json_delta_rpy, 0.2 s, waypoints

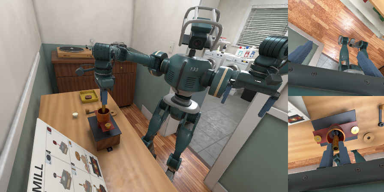R 581 -178 216, 0 0 -100, -41 -91 0, 15. L 357 312 316, 0 0 -100, 0 -100 0, 110. Base. Camera 912 220 529, -76 -45 -47, -56 82 13

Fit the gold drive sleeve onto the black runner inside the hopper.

{"right": {"position": {"x": -0.1, "y": -0.6, "z": -29.1}, "rotation": {"roll": -0.2, "pitch": 0.3, "yaw": -0.4}, "grip": 0.00}, "left": {"position": {"x": -0.1, "y": 0.3, "z": -0.7}}, "base": {"forward": 0.2, "left": 0.5, "turn_left": 0.0}}
